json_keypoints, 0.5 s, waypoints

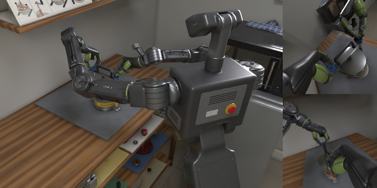R 434 243 234, 2 72 -70, 100 -2 1, 0, tips 16 41 124, 24 50 125, 6 48 123, -10 42 61, -21 41 55. L 566 330 216, 0 0 -100, -33 95 0, 18, tips 15 -30 124, 24 -64 125, 6 -62 124, -10 -40 60, -21 -39 54. Base. Camera -716 610 933, 76 -33 -56, -37 -93 5
{"right": {"points": [431.8, 156.9, 317.8, 424.4, 243.0, 234.1, 444.3, 242.6, 234.2], "thumb": [15.9, 40.9, 123.6], "index": [23.8, 50.1, 125.0], "middle": [6.2, 48.0, 123.1], "ring": [-9.9, 41.5, 60.7], "little": [-21.2, 40.7, 54.8]}, "left": {"points": [566.6, 331.0, 335.8, 560.1, 348.4, 215.7, 572.5, 312.4, 215.9], "thumb": [15.1, -29.7, 124.0], "index": [24.1, -63.9, 125.0], "middle": [6.3, -61.5, 124.5], "ring": [-9.5, -40.1, 59.6], "little": [-21.0, -39.4, 53.9]}, "base": [0.0, 0.0, 0.000]}

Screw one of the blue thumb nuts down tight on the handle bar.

{"right": {"points": [431.8, 157.3, 310.7, 423.5, 242.7, 226.1, 444.0, 242.3, 226.2], "thumb": [16.9, 44.1, 122.2], "index": [22.9, 48.3, 124.1], "middle": [6.1, 48.7, 124.3], "ring": [-10.0, 41.7, 60.6], "little": [-20.7, 40.6, 55.0]}, "left": {"points": [566.4, 330.4, 335.6, 560.8, 354.3, 215.7, 571.8, 307.2, 215.6], "thumb": [15.5, -24.3, 124.2], "index": [23.8, -69.5, 125.1], "middle": [6.2, -66.1, 124.7], "ring": [-9.5, -40.1, 61.6], "little": [-21.1, -39.4, 54.9]}}
